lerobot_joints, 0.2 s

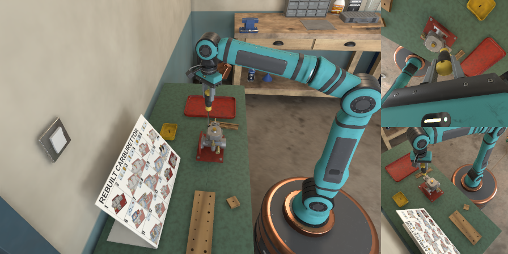R joints -5 -1 83 0 98 121, 634 49 290, 0 -1 -100, 90 -44 0, 31. Camera 338 846 871, 33 -67 -66, -91 -41 -4
{"j1.pos": -5.0, "j2.pos": -0.8, "j3.pos": 82.9, "j4.pos": -0.3, "j5.pos": 98.1, "j6.pos": 120.9, "grip.pos": 28}

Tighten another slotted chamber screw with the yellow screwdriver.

{"j1.pos": -5.0, "j2.pos": -0.9, "j3.pos": 82.8, "j4.pos": -0.4, "j5.pos": 98.0, "j6.pos": 87.5, "grip.pos": 20}
